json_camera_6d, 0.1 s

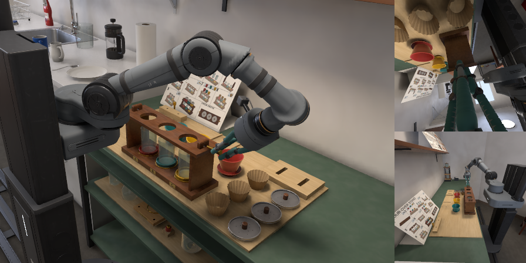R 67 60 1041, -51 39 77, -41 68 -61, 18. Base. Camera 1500, 5 -89 -46
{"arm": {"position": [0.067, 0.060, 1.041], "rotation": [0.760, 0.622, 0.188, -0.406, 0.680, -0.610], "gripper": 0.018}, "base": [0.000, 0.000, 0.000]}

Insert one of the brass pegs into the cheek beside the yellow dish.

{"arm": {"position": [0.063, 0.060, 1.044], "rotation": [0.767, 0.619, 0.168, -0.409, 0.674, -0.615], "gripper": 0.009}, "base": [0.000, 0.000, 0.000]}
